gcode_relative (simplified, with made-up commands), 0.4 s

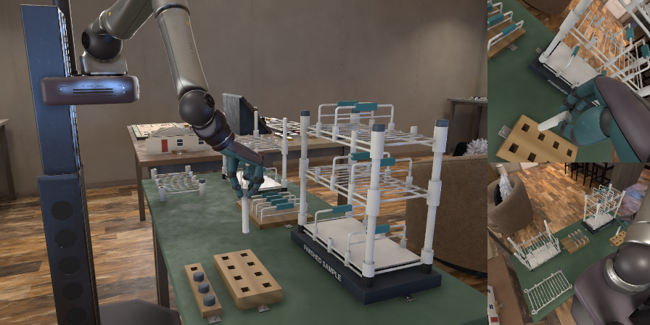R 360 -466 203, 0 -1 -100, 100 3 0, 7, tips 15 35 124, 24 59 125, 6 53 125, -9 41 57, -21 41 52. Base. Camera 83 -1282 481, 31 92 -23, 95 -32 -1

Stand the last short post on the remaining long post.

G91 G1 X31.6 Y87.8 Z26.6 A-0.2 B0.5 C11.4 S0.0
M100 (ring) -0.9 0.8 -1.4
